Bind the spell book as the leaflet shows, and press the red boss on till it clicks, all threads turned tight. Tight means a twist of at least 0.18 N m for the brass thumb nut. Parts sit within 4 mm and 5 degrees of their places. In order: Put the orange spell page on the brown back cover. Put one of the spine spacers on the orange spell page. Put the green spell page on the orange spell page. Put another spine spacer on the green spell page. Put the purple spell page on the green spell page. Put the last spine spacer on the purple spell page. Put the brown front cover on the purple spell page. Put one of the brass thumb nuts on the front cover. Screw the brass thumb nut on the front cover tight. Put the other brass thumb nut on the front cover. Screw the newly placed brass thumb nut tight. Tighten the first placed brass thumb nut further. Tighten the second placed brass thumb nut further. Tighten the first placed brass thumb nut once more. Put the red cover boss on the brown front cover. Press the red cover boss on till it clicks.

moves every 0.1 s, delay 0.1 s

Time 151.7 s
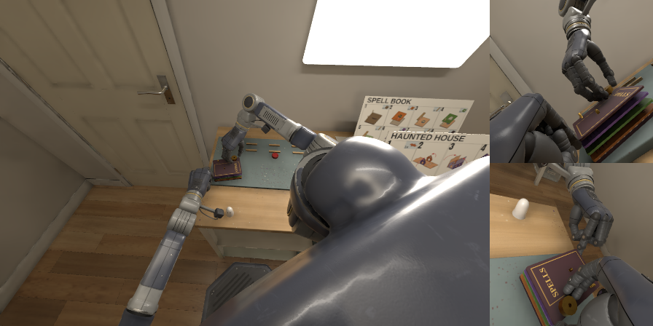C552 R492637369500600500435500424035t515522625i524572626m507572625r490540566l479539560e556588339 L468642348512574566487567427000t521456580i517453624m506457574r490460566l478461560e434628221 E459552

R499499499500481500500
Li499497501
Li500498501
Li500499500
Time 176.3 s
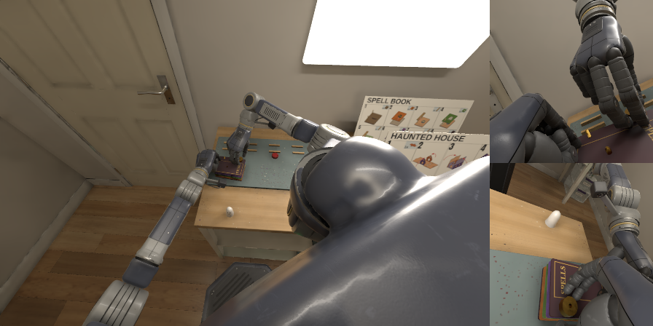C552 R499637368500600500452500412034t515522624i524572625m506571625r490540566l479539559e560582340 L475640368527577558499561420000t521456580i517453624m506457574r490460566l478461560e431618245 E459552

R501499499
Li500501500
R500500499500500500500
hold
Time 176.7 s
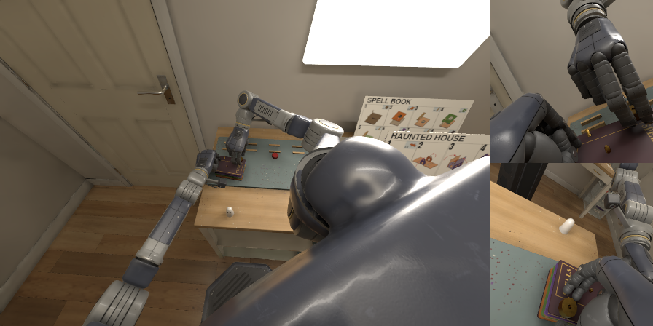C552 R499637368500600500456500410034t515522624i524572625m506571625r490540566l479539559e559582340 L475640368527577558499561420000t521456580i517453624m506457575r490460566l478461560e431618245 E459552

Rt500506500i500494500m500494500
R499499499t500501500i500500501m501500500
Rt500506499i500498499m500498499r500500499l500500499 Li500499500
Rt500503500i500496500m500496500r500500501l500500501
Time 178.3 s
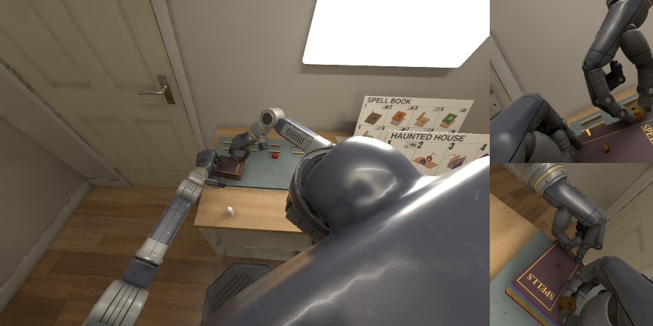C552 R499637368501600500404501528008t516537622i525561624m505559624r490540562l479540556e584596313 L475639368527577558499561420000t521456580i518455623m506456575r490460566l478461560e431618245 E459552

R498499498500546501500t501510497r500500497l500500498
R498499498500547500500t501509498i498494499m501495499l500500498 Li499497501
R499499499500549500500t501507498i498495499r500501497l500500498 Li500499500
R499499499500551500500t501506499i498496500m500496499l500501498
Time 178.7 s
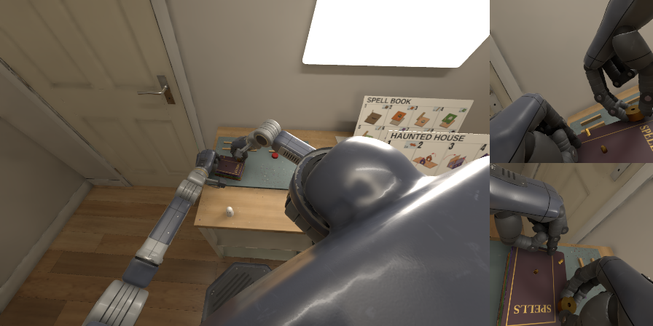C552 R498637367500600500445500583009t515536623i524560625m506560625r490540559l479540553e578606308 L475639368527577558499560420000t521456580i517451625m506457575r490460566l478461560e431618245 E459552

R499499499500551500500t500504499i499497499e459522512 Li500501500
R499500499500551499500t500502500m500497499r499502499 Li501504499
R500500499500547499500t500501500i499498500r499501501l500500501e456509521 Li500502500
R500500498500530499500t500501500m500498499r500500502l500500502
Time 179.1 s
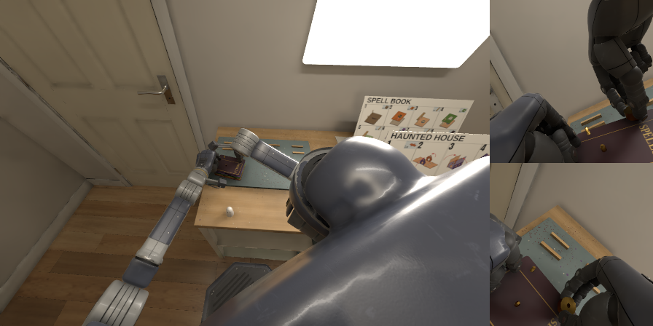C552 R498637367499600500517500599010t515534624i524560625m506560626r490542557l479541552e560614315 L475640368527577558499561420000t521456580i517451625m506457575r490460566l478461560e431618245 E459552

Rt500501500r500499503l500499503
Rr500499503l501499503
Ri500498499m501498499r500499503
R500500499500500499500t500501500r500500503l501499502
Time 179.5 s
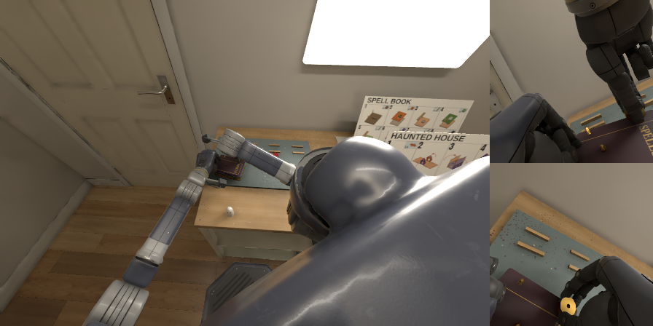C552 R498637367499600500534500594012t515533624i524561626m505560625r490541560l479540555e558614316 L475639368527577558499561420000t521456580i517453624m506457575r490460566l478461560e431618245 E459552

R500500499t501500500i500500499m501501500
Rt500501500i499498500m500498500r500500502l500500502
Rt500501500
Rt500500499i499500500m500501500l500500501
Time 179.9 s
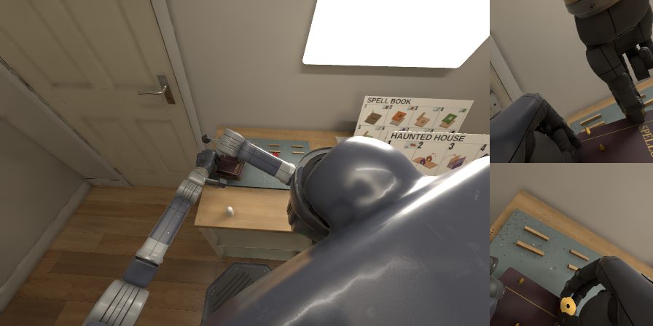C552 R498637367500600500534500594013t515533624i524561626m506560626r490541563l479539557e558614316 L475639368527577558499561420000t521456580i517453624m506457575r490460566l478461560e431618245 E459552

Rt500501499i500498499m500498499r500500501
Rt500499500i499500500m501500500
Rt500495500i500505500m501505500r500500502l500500501
Rt500490500i500510500m500511500
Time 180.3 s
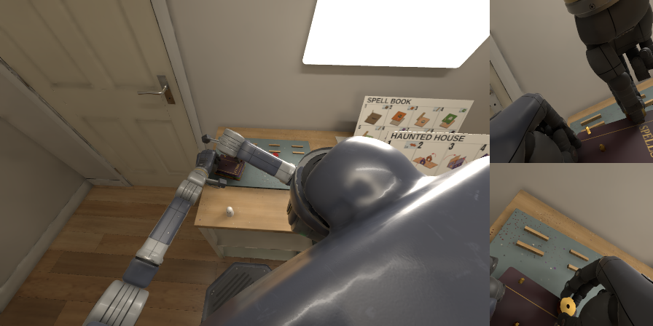C552 R498637367500600500534500594015t515531624i524562626m506561626r490541565l479539558e558614316 L475639368527577558499561421000t521456580i517453624m506457575r490460566l478461560e431618245 E459552

Rt500491500i500509499m500511499l500500502
Ri500506500l500500501
Rm500503500
Li500499500
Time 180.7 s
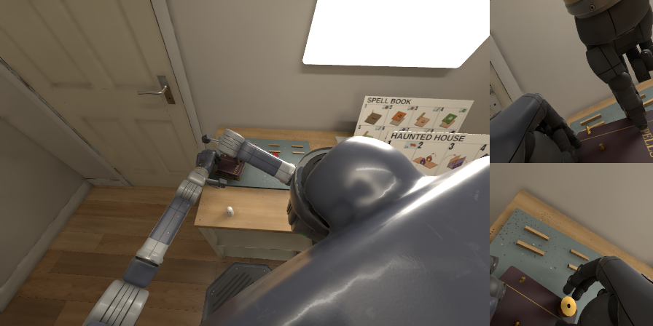C552 R498637367500600500534500594034t515522624i524572625m506572625r490540566l479539560e558614316 L475639368527577558499561420000t521456580i517453624m506457575r490460566l478461560e431618245 E459552

hold
Li500498501
R500499498 Li500499500
R500499498500485500500 Li499498501
R500500498500464500500e533494485
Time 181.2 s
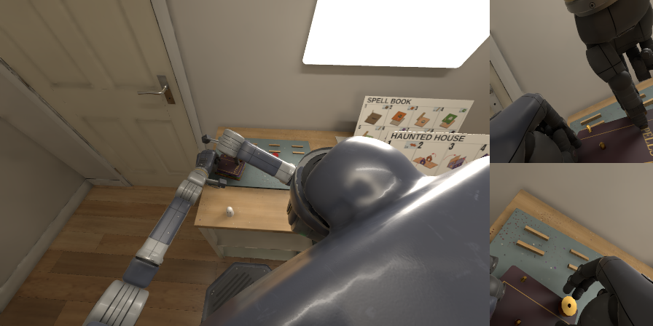C552 R498637367500600500526500597035t515522624i524572626m506572625r490540566l479539560e560614315 L475640368527577558499560420000t521456580i518453624m506457575r490460566l478461560e431618245 E459552

R501499498500453500500 Li499497501
R502499498500450500500e543481485 Li500498501
R501499499500450501500 Li500499500
R501499500500450501500 Li500501500
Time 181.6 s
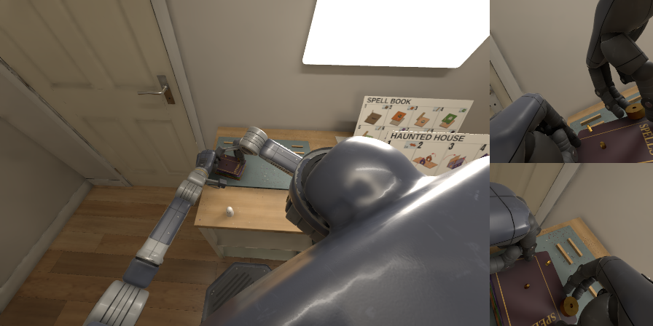C552 R498637367501600499455501589035t515522624i524572626m506572625r490540566l479539560e577606309 L475640368527577558499561420000t521456580i517450625m506457575r490460566l478461560e431618245 E459552

R500499500500451501500
R501499500500453501500 Li501504499
R501498501500454501500 Li500502499
R500498501500453501500 Li500502499
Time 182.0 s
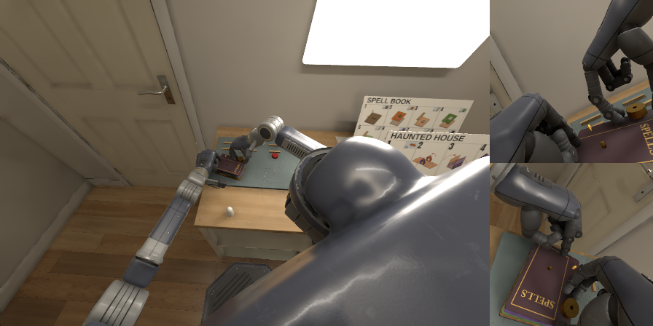C552 R499637367501600500407501537035t515522624i524572626m506572625r490540566l479539560e584594314 L475640368527577558499561420000t521456580i517451625m506457575r490460566l478461560e431618245 E459552

R499499500500451501500
R499499499500450501500 Li500499501
R499499500500450500500 Li500498501
R499499500500450500500e467483536
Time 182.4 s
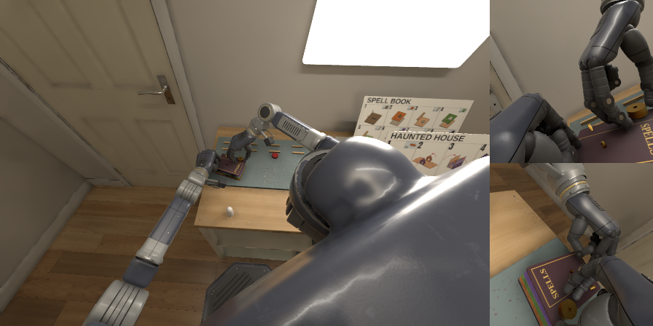C552 R498637368500600500406500465035t515522624i524572626m506572625r490540566l479539560e576589327 L475639368527577558499561420000t521456580i517452625m506457575r490460566l478461560e431618245 E459552

R499499500500450500500
R499499500501450500500e460481531
R499499499500459501500 Li500502499
R500499499500479500500
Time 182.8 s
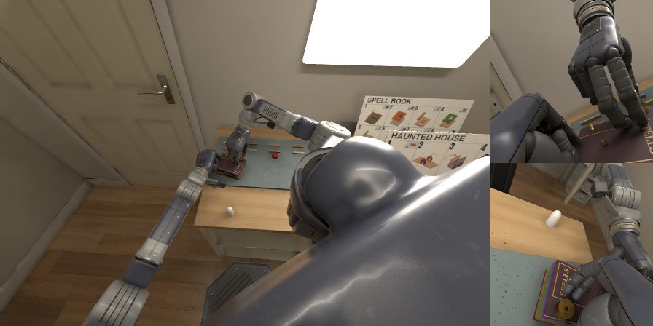C552 R498637368500600500452499412035t515522624i524572626m506572625r490540566l478539560e561581340 L475639368527577558499561420000t521456580i517450625m506457575r490460566l478461560e431618245 E459552

hold
R501499499
hold
hold
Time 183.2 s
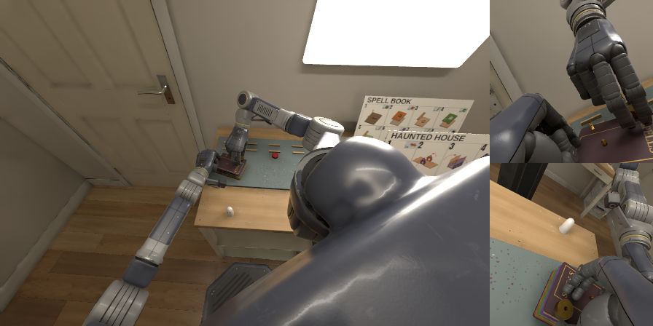C552 R498637368500600500456500410035t515522624i524572626m506572625r490540566l478539560e559581340 L475639368527577558499561420000t521456580i517451625m506457575r490460566l478461560e431618245 E459552

hold
Li499498501
hold
Li500503499
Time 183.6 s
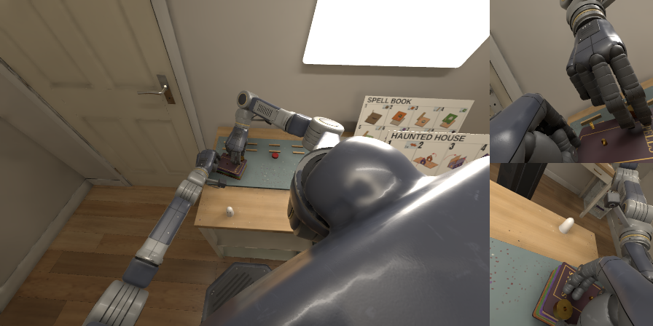C552 R498637368500600500456500410035t515522624i524572626m506572625r490540566l478539560e560581340 L475640368527577558499560420000t521456580i517448626m506457575r490460566l478461560e431618245 E459552

Li500502499
L500498499i501503499
L500494498i500501500
R501499499 L500489499i501504499
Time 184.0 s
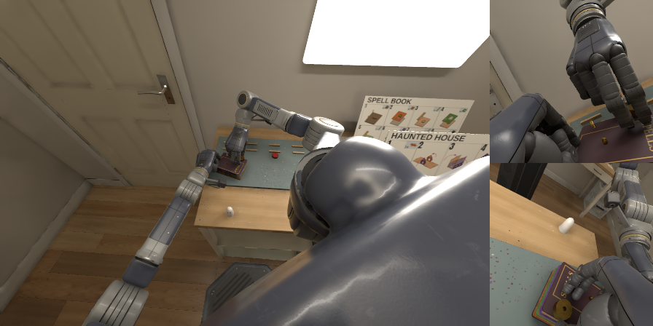C552 R498637368500600500456500410035t515522624i524572626m506572625r490540566l479539560e560581340 L475639368527577558499560420000t521456580i517450625m506457574r490460566l478461560e431618245 E459552

R504499500 L500486499i500502499
R505499501 L502488500499501500500
L503491504498503500500
L504495509496505501500i500501500
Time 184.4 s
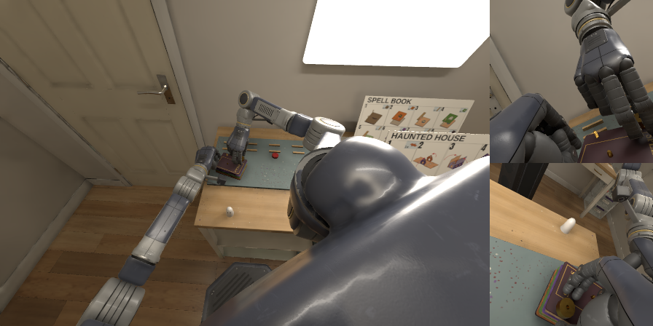C552 R500637368500600500456500410035t515522624i524572626m506572625r490540566l479539560e560581340 L475634369528578556497559419000t521456580i517453624m506457574r490460566l478461560e428615248 E459552

L506497512494507501500i500502500
L507498513494508501500i500501500
L506498512494508501500i500499500
L507499511494508500500e486437537
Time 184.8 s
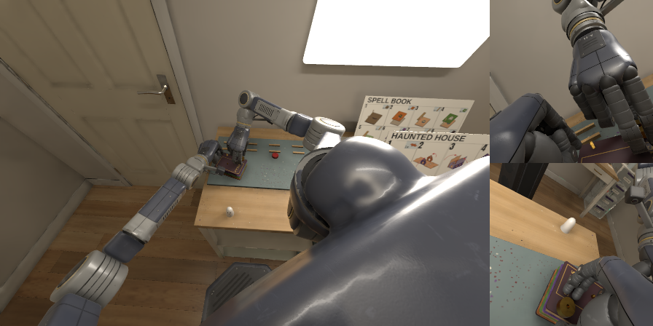C552 R500637368500600500456500410035t515522624i524572626m506572625r490540566l479539560e560581340 L479634374532583545486551415000t521456580i517453624m506457574r490460566l478461560e420598261 E459552

L512502505495507499500e496433537
L511504501496505500500i500498501
L499501502i500498501
L490497506
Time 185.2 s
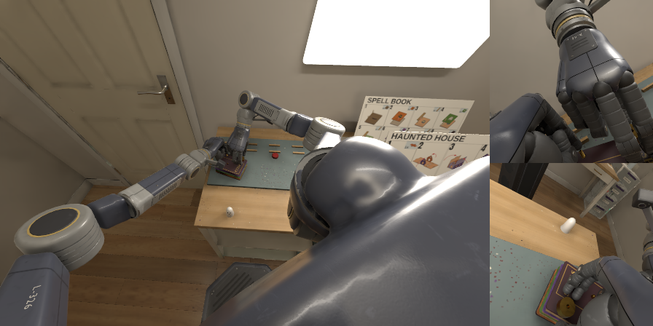C552 R500637368500600500456500410035t515522624i524572626m506572625r490540566l479539560e560581340 L482635377535585538480547414000t521456580i518453624m506457574r490460566l478461560e422571275 E459552

L494499504499500500500
L501501501498502500500e525479512
L502499502498503500500e528482512
L503498505497504500500e525493508
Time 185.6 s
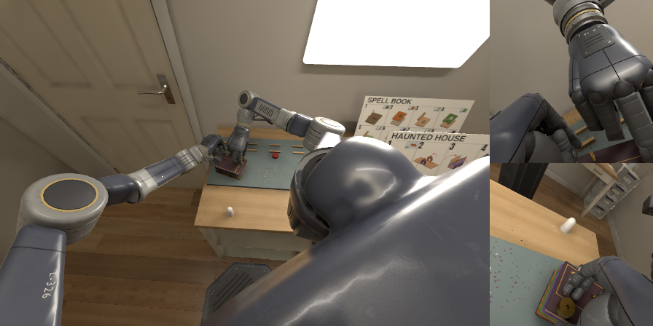C552 R500637368500600500456500410035t515522624i524572626m506572625r490540566l479539560e560581340 L481635380537586536478545414000t521456580i518453624m506457574r490460566l478461560e432560280 E459552

L503501503497504501500e517503505
hold
L499500498
hold
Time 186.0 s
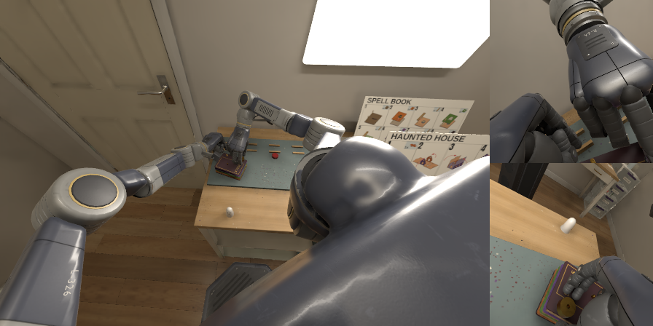C552 R500637368500600500456500410035t515522624i524572626m506572625r490540566l479539560e560581340 L481635381537587532474543413000t521456580i518453624m506457574r490460566l478461560e435561280 E459552

hold
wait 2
R501499499 L501500497
hold
hold
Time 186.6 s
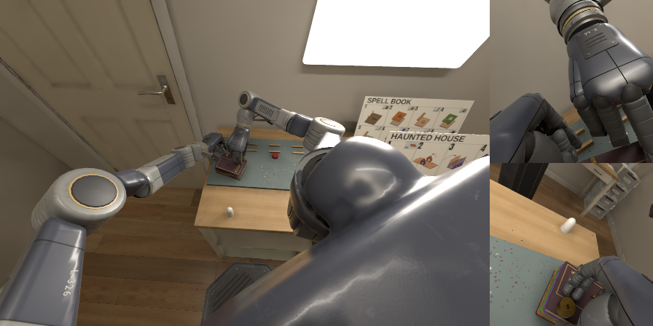C552 R500637368500600500456500410035t515522624i524572626m506572625r490540566l479539560e560581340 L481636381537587532474543413000t521456580i518453624m506457574r490460566l478461560e435561280 E459552

hold
Rt500505500i500494500m500493500 L500504497
R501499498m500490500 L500509497
Rt500505500i500494500m500495500 L501512497
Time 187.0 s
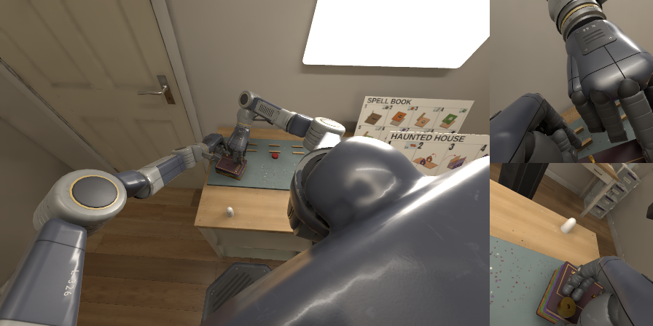C552 R500637368500600500456500410027t515525624i524568626m506567626r490540566l479539560e560581340 L481638381537587532474543413000t521456580i518453624m506457574r490460566l478461560e436563280 E459552

Rt500504500i500494500m500495500 L500510497500500500500e502514500
Rt500504500m500500499 L500507496e499511499
R500499499t500504500 L498503496e497505498
Rt500503499i499498499m500497499 L498501495e495504498
